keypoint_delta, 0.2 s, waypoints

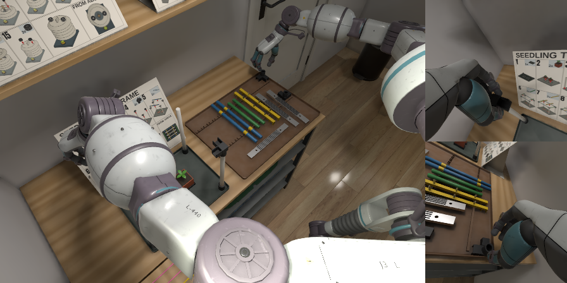R 249 916 1098, 0 100 0, -94 0 -35, 36, tips 21 30 153, 34 86 154, 9 86 155. L -363 691 420, 3 100 1, 100 -3 -1, 22, tips 21 -37 152, 34 -79 154, 9 -79 154. Base. Camera 1003, -1 82 57, 100 1 0

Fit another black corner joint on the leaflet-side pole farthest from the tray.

R500500500504500502496500498t500500500i500500500m500500500 L501505500485500500515499500t504473491i497515495m499513495 B500500500
